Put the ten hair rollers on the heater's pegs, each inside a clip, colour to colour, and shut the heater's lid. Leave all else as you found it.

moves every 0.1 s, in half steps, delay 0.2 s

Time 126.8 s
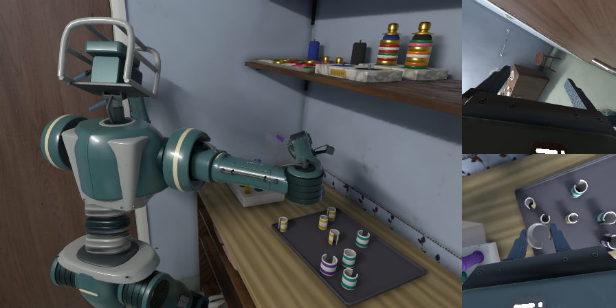C522 R579630490541590514531500405044e546582407 L356558532413544477534587536110e409608539

R432500585
R436500587
R439500590e518504603
R445502592e510500607
R448502596e501502608
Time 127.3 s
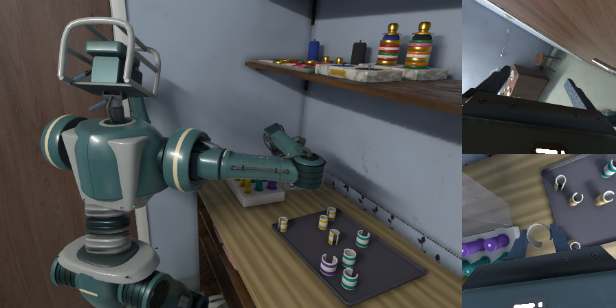C522 R561630513541590513531500405044e553584430 L356558532413544477534587536110e409608539

R451502597e493504607
R457500599e484500607
R463500601
R466500603
R474502599
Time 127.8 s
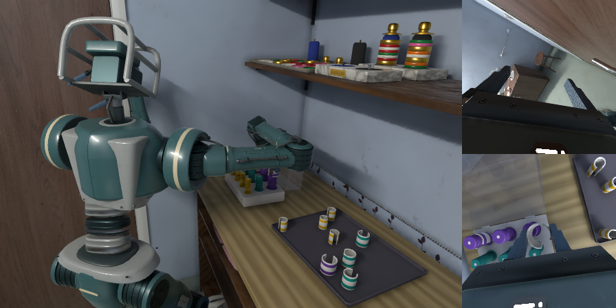C522 R548630540541590513531500405044e553585460 L356558532413544477535587536110e409608539

R481500593
R489500571503500499500
R494500547
R498500523
hold
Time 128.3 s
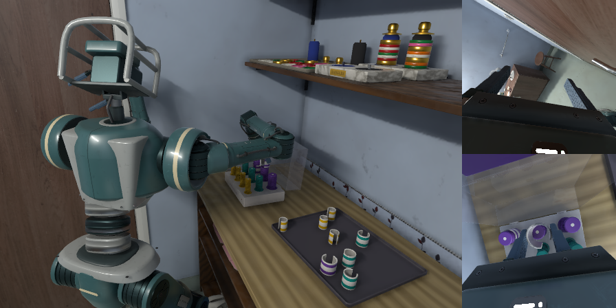C522 R542631563541590513531500405044e543585484 L356558532413544477535587536110e409608539

R502500501
hold
R501502498
R501510496
R504516495
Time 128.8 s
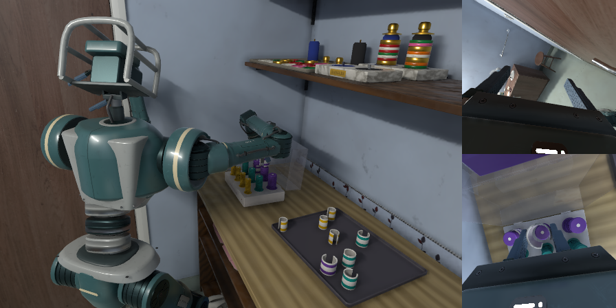C522 R542631565541590514531501405044e542585486 L356558532413544477534587536110e409608539

R504520495
R503520499
R500530500
R500540500
R500552500
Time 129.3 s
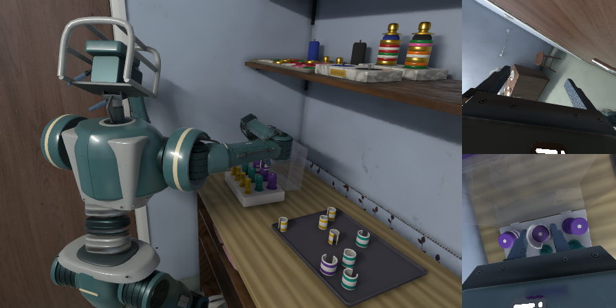C522 R543635564541590514531501405044e542587485 L356558532413544477534587536110e409608539

R500556500
R498548499
R498534499500500500515
R500516500
hold
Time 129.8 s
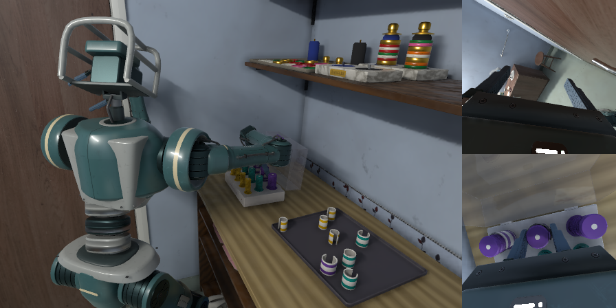C522 R543648564541590514531501405044e541592485 L356558532413544477534587536110e409608539

hold
hold
hold
R500482500
R500462500
R500436500e504464500
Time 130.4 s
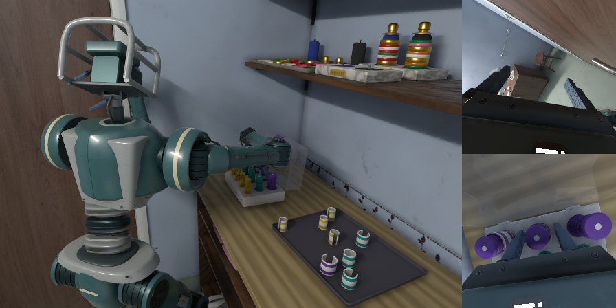C522 R543649564541590514531500405059e541593485 L356558532413544477534587536110e409608539

R502422494e507462494
R510432463500498500500e524472466
R520456426500496500500
R528478406497490501500
R530486402499484502500
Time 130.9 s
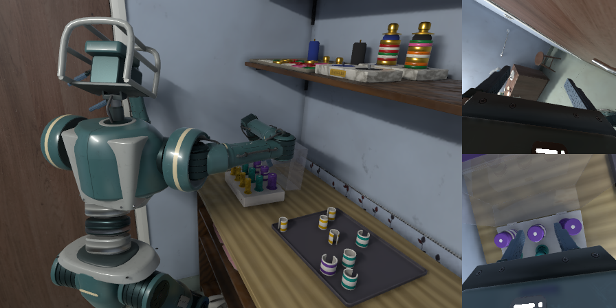C522 R544633559541590515532501405059e544586482 L356558532413544477535587536110e409608539

R529496399500478500500
R528500401500472500500
R528500401499468502500e512492371
R526500401497466501500
R526500401500464500500
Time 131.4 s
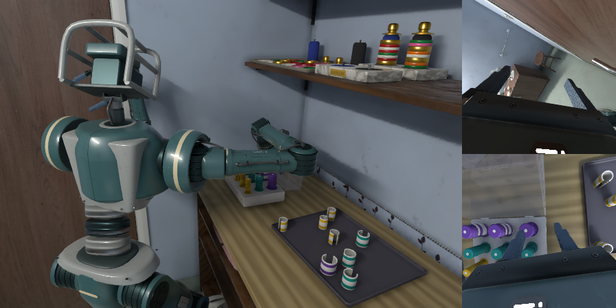C522 R552631532537590523550501413059e554585453 L356558532413544477534587536110e410608540

R527500403500466500500
R530500402500466500500
R528500401500464500500
R528500401500464500500
R528498401500466500500e436502394
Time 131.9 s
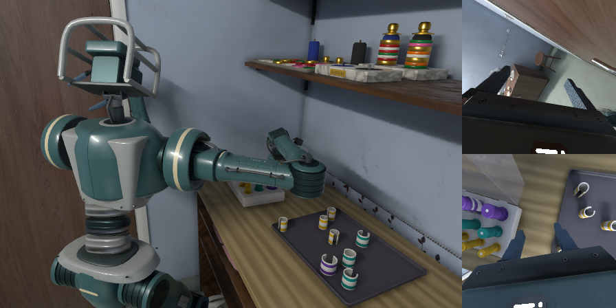C522 R559631506528590533575501434059e550583416 L356558532413544477534587536110e409608539

R529500399498466499500
R529500399498464499500
R529500399498464499500e436508434
R528500401500464500500e441512447
R528500401500464500500e445514455
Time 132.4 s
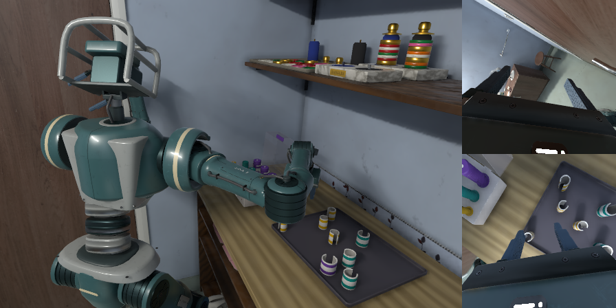C522 R566630478516590540593500462059e532582389 L356558532413544477534587536110e409608539

R529502399498464499500e455516467
R528508401498464499500e468514479
R528516401498464499500e472516483
R526532405498468499500
R525546413498474499500
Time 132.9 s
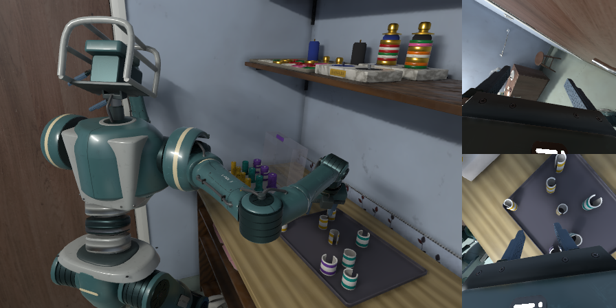C522 R573632452502590543600501495059e518586377 L356558532413544477534587536110e409608539

R520562433498482499500
R512572453501488498500
R506562474501492498500e497524501
R502544490e501518503
R503522499498500499500e505510504
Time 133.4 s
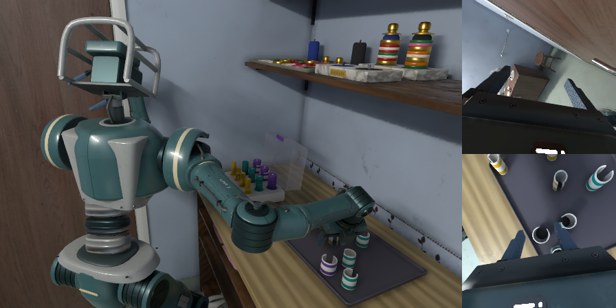C522 R578647433494590543599501513059e515591376 L356558532413544477534587536110e409608539

Re500500500
hold
hold
R497510501
R496524500
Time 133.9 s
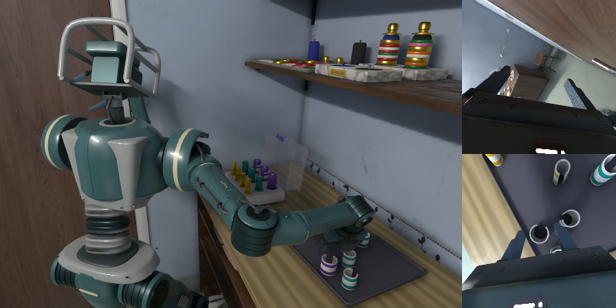C522 R578651433494590543599500514059e515593376 L356558532413544477534587536110e409608539

R496538499
R499544497500500500495
R500538500
R500526500e502516505
R500514500
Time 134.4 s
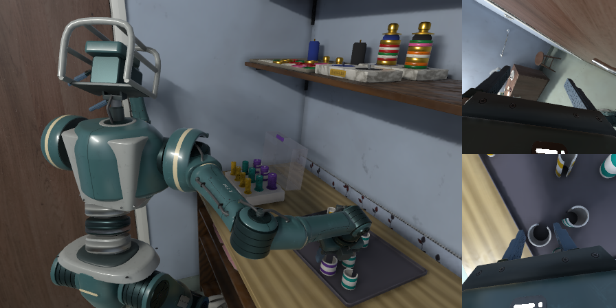C522 R578659433493590543599501514054e515595376 L356558532413544477534587536110e410608539

hold
hold
R500498500500500500487
R500500500
hold
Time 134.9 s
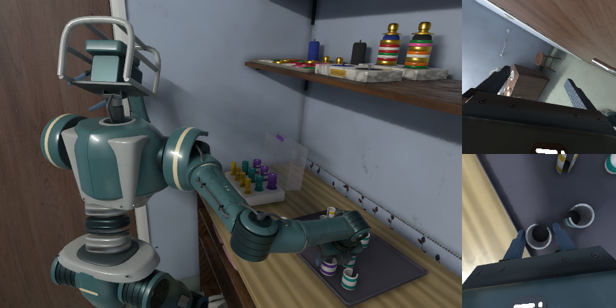C522 R578662433494590543599501514054e515597377 L356558532413544477534587536110e409608539

hold
hold
R500500500500500500495
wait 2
R500470500
R499436502
R496412509500502500500
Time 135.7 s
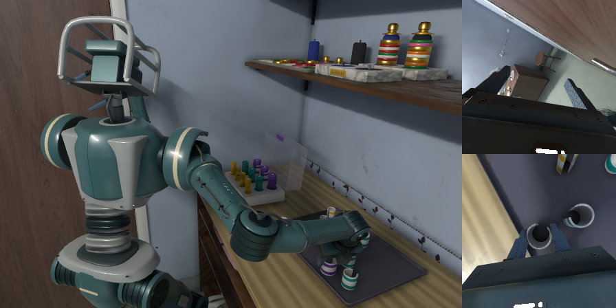C522 R578661433493590543599501514044e515597377 L356558532413544477534587536110e409608539

R496404522500506500500e500472496
R490410541500514500500e503478499
R484422563502520501500e503476499
R478442577502528501500e507480503
R477462586502534501500e514484508
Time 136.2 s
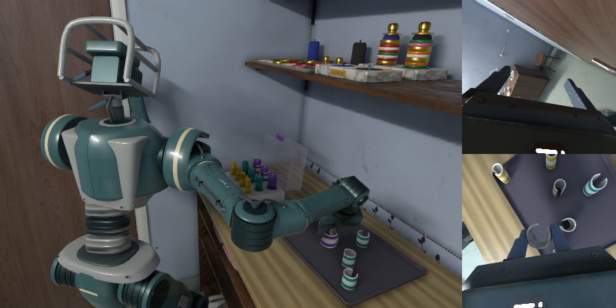C522 R576638439497590543600500506044e515590375 L356558532413544477534587536110e409608539

R478478590500536500500e525480514
R475490591499536502500e532478517
R475496591502538501500e536484523
R476498589502538501500e546486535
R476500589502538501500e552488542
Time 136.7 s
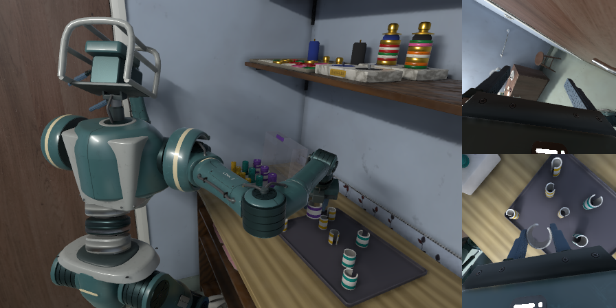C522 R570630463510591541597500475044e520584378 L356558532413544477534587536110e409608539

R475500591502538501500e561492554
R473500590500538500500
R474500589500536500500
R477502587499536502500
R477502587499538502500
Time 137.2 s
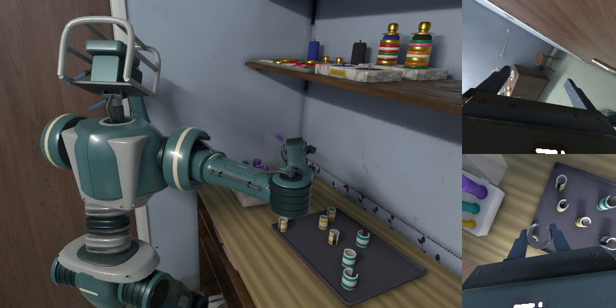C522 R564630487525590535582500443044e535581392 L356558532413544477534587536110e409608539

R476502589500538500500
R476500589501538498500
R476500589502538501500
R476502589502538501500
R474502593500534500500
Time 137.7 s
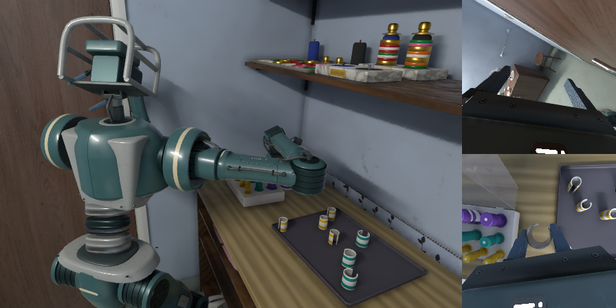C522 R557630511535590525558500419044e551583421 L356558532413544477535587536110e409608539

R474500595500530500500
R476500596500524500500
R478500588501516498500e483502603
R484502569501508498500e484496575
R491502546
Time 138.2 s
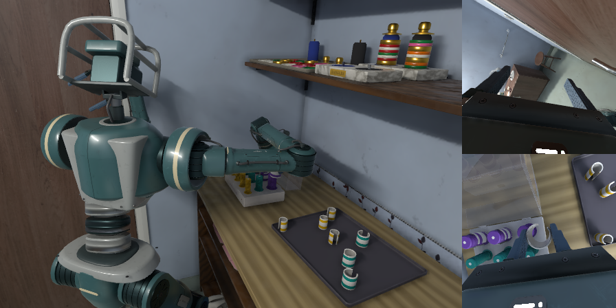C522 R551630536540590514533500406044e553587455 L356558532413544477535587536110e409608539

R496500522
hold
hold
hold
R503512499
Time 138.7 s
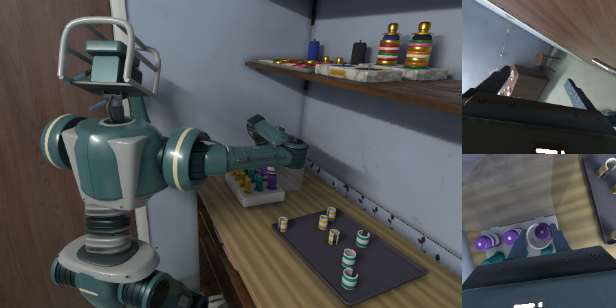C522 R549630545541590514531500405044e551586467 L356558532413544477535587536110e410608539

R505522498
R503524497
R501522498
R500528500
R500538500
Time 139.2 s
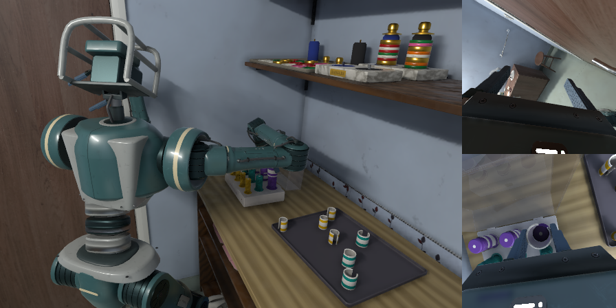C522 R550635544541590514532500405044e551588466 L356558532413544477534587536110e409608539

R498550499
R500556500
R500550500
R500536500500500500515
R498518499
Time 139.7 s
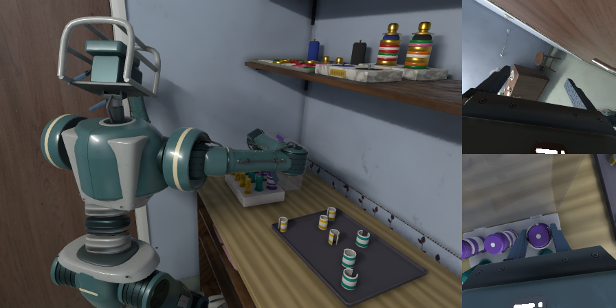C522 R550647544541590514531500405044e551592466 L356558532413544477534587536110e409608539

hold
hold
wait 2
R500482500
R502460501
R502436501
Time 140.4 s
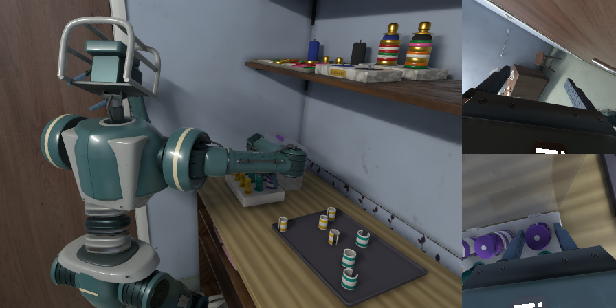C522 R550650544541590514531500405059e550593466 L356558532413544477534587536110e409608539

R502422494500502500495
R510428463
R521450429
R531474405
R535490400499500502500
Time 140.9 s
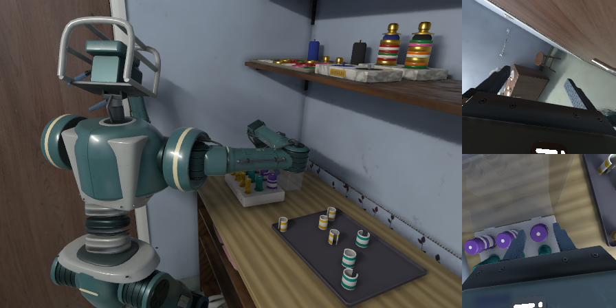C522 R550634541541590514531500405054e552588463 L356558532413544477534587536110e409608539

R545498402
R556500406
R567502412
R571502418
R576500422500500500500
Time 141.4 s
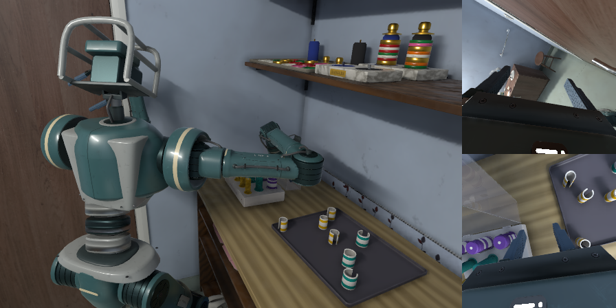C522 R561630515541590514531501405054e554585435 L356558532413544477534587536110e409608539

R581498424e478490425
R582500427e478496436
R584500428e478500446
R585500430
R585502430
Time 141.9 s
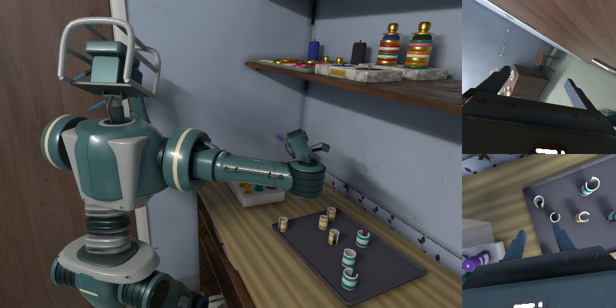C522 R582631494541590514531501405054e548582413 L356558532413544477534587536110e409608539

R586506433
R586512435
R581528435
R573544440
R558564452499500497500
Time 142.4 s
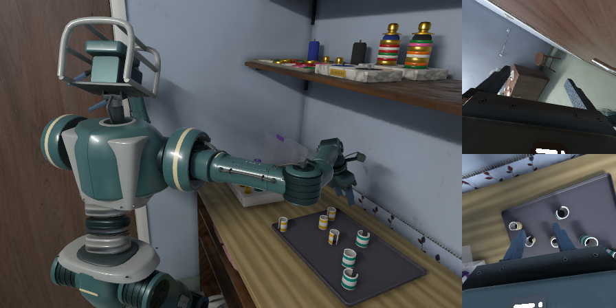C522 R605632475540591514531501405054e544581404 L356558532413544477534587536110e409608539

R541576467e504508506
R522566483
R508544495
R499522497
R498508499
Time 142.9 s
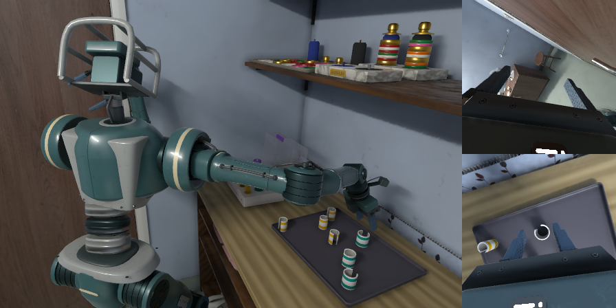C522 R619648464541590514531500405054e545582405 L356558532413544477534587536110e409608539

hold
hold
R500510500
R500522500
R500536500
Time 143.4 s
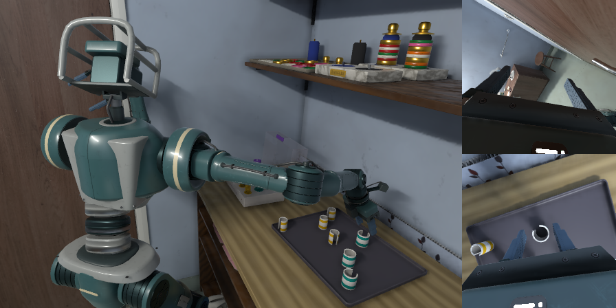C522 R619651464541590514531500405054e545582406 L356558532413544477534587536110e409608539

R500540500502500501493
R500536500
R500526500
hold
R498504499
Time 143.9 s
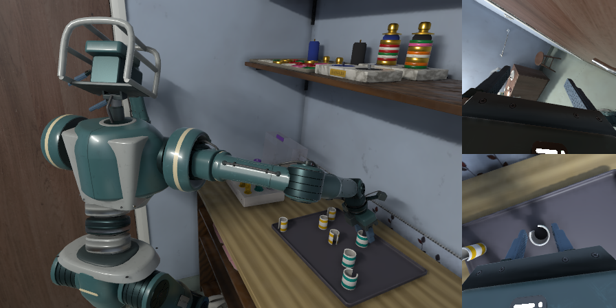C522 R619660464541590514531501405047e546582408 L356558532413544477534587536110e409608539

hold
R500500500498500499487
hold
R500500500500500500500
hold
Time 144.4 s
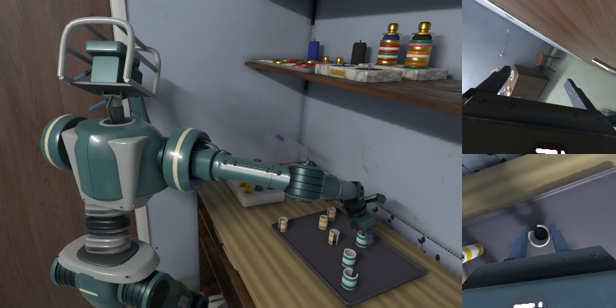C522 R619661464541590514531500405038e547582409 L356558532413544477534587536110e409608539

R501500498500500500495
hold
hold
R500470500
R499436502
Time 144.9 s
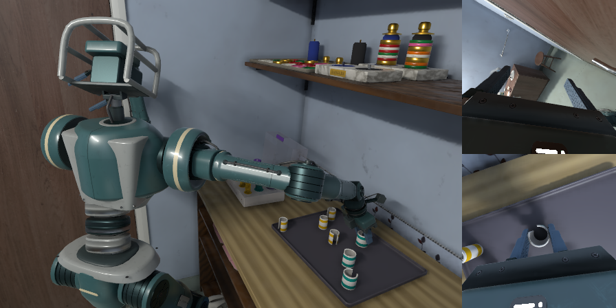C522 R619661464541590514531500405037e547582409 L356558532413544477534587536110e409608539

R493412508
R483404515e489500479
R468408528e488504480
R450420541
R434444554
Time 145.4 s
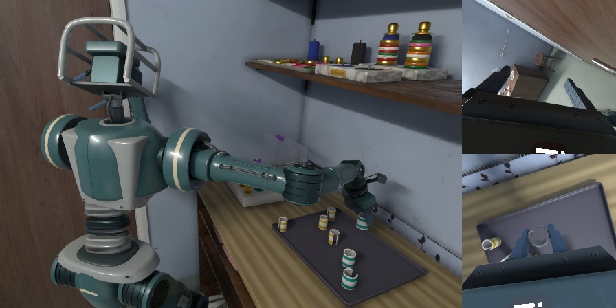C522 R616642466541590514531500405037e544581404 L356558532413544477534587536110e409608539

R424464563
R418480567
R416492568
R415498570
R417500571
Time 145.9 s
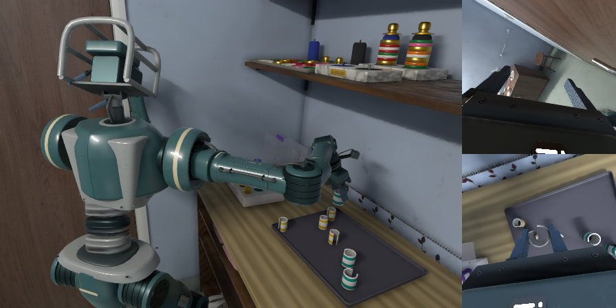C522 R597630481541590514531500405037e544581405 L356558532413544477534587536110e409608539

R419500571
R420502574501500503500
R423502575
R424502578
R427500581
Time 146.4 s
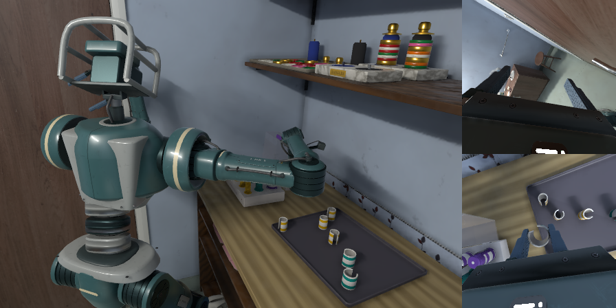C522 R575630501541590514531501405037e550582417 L356558532413544477534587536110e409608539

R429500582
R431500583e510504601
R434500586
R437500589
R437502589
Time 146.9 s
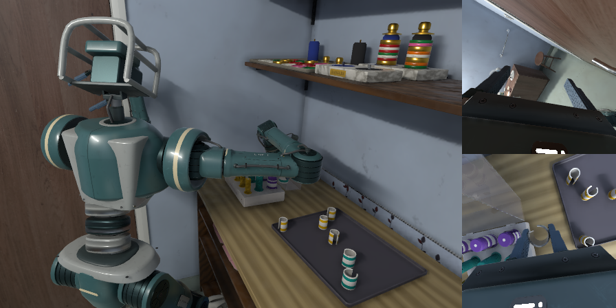C522 R556630523541590514531501405037e554585441 L356558532413544477535587536110e409608539

R442500589
R443500591
R445500592
R446500595
R448500594
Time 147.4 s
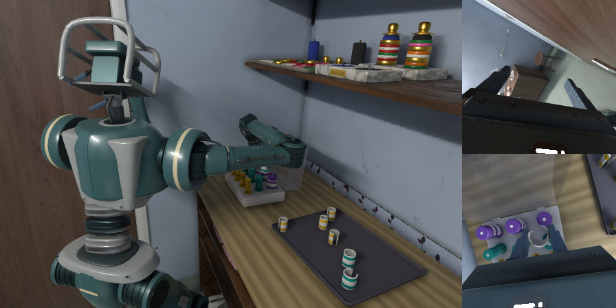C522 R540630548541590514531501405037e550587470 L356558532413544477535587536110e410608539

R448500594501498498500
R450500590
R455500583
R466500564
R480500541
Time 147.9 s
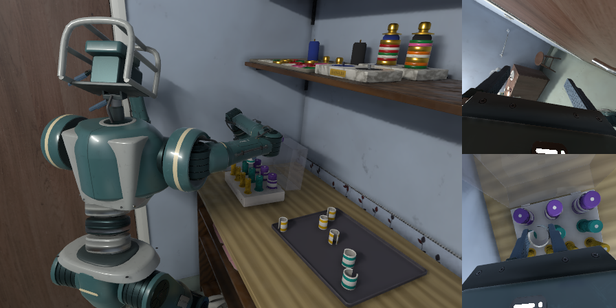C522 R526630573541590513531500405037e534587495 L356558532413544477535587536110e410608539

R492500520
R498500506
hold
hold
R500510496
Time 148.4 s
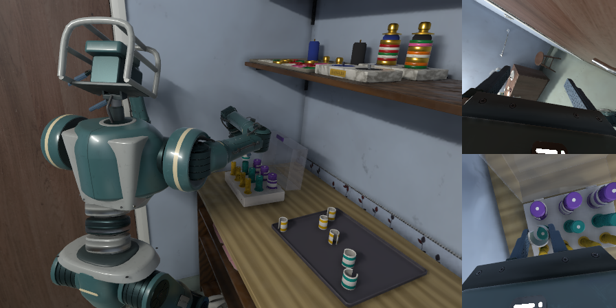C522 R522630581541590514531500405037e526587503 L356558532413544477535587536110e410608539

R497518492
R498520495
R501518498
R500520500
R500522500
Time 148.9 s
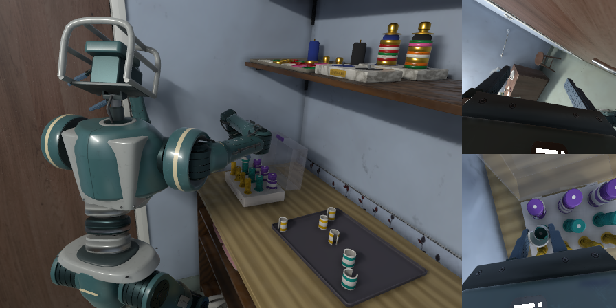C522 R521634580541590514531500405037e526588503 L356558532413544477534587536110e409608539

R500532500
R500542500
R500550500
R498550499
R498540499
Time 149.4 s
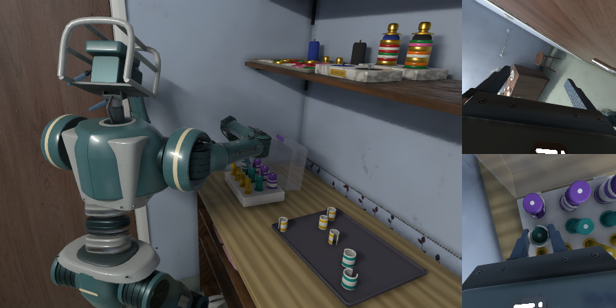C522 R521642580541590514531500405037e526592502 L356558532413544477534587536110e409608539

R500526500500500500515
R500512500
hold
hold
hold
